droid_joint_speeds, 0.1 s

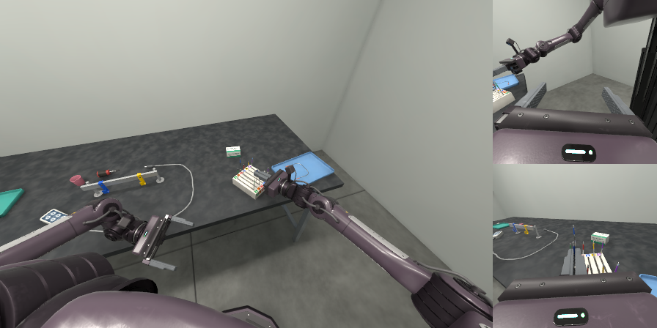R joints 51 21 -74 75 -9 14 -129, 595 154 131, 35 93 -14, 93 -36 0, 1. L joints -57 61 30 105 -73 64 159, 247 280 118, 12 -99 -7, -97 -11 -23, 110. Torso joints 714. Camera 132 32 631, 68 25 -68, 35 -94 0

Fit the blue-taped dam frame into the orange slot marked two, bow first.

[-0.02, -0.04, -0.02, -0.10, 0.02, 0.06, -0.03, 1.00, 0.00, 0.00, 0.00, 0.00, 0.00, 0.00, 0.00, 0.00, 0.000]
